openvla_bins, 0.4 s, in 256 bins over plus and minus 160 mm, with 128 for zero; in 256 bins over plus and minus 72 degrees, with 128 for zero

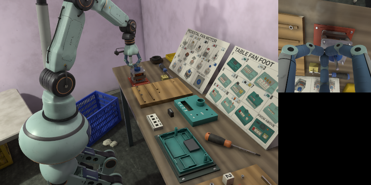R -38 -156 1304, 10 86 50, 11 -51 85, 4, tips 0 -10 132, 8 5 132, -9 5 132. Base. Camera 633, -9 -86 -50

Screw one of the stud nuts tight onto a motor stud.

130 145 137 128 128 129 0 128 128 128 128 128 128 128 128 128 128 128 128
